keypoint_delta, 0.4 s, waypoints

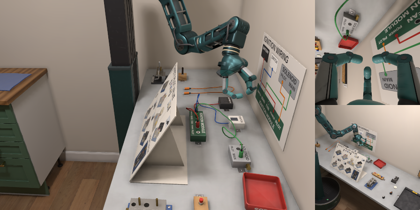R 305 423 787, 40 75 -53, 89 -44 4, 26, tips 0 -21 136, 19 11 137, -18 11 136. Base. Camera 1490, -1 50 87, 100 3 0

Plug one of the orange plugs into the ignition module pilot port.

R518514557497477468479456443t500499500i501500499m500500500 B500500500
